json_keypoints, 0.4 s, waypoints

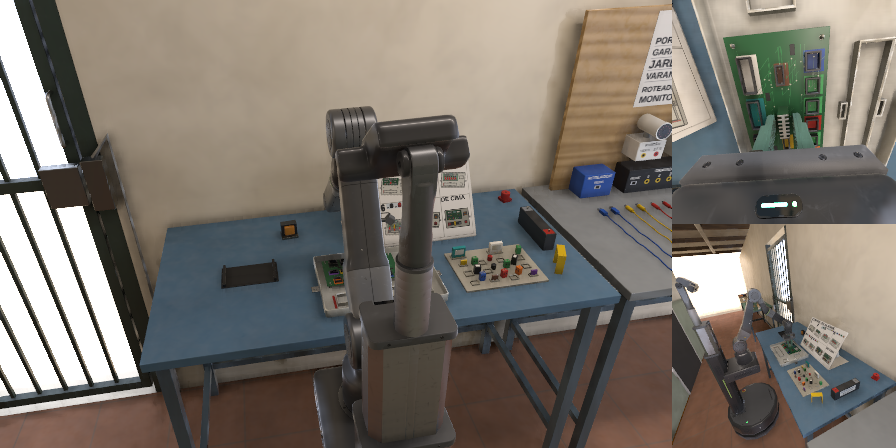R 502 -59 860, 0 0 -100, -100 -1 0, 24. Base. Camera -721 185 1771, 84 -12 -53, -16 -99 -3
{"arm": {"points": [502.2, -58.0, 980.5, 524.3, -58.4, 860.5, 480.1, -58.7, 860.5]}, "base": [0.0, 0.0, 0.000]}

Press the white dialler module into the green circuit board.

{"arm": {"points": [502.2, -59.7, 1000.9, 524.1, -60.0, 880.9, 480.0, -60.3, 880.9]}, "base": [0.0, -0.2, 0.000]}
